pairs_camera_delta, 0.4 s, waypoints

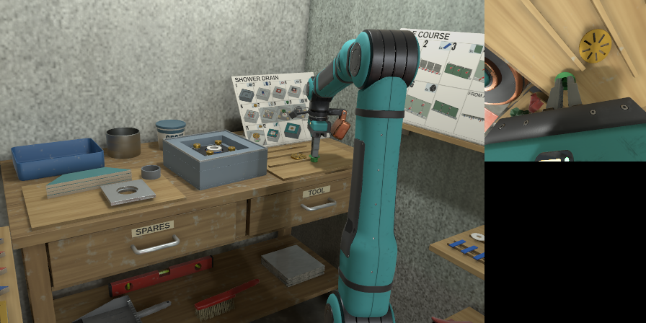R 254 -31 1493, -3 94 33, -2 -34 94, 10. Camera 517, 3 -94 -34

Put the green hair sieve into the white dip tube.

position x=-7 y=-37 z=-15 grip=-10
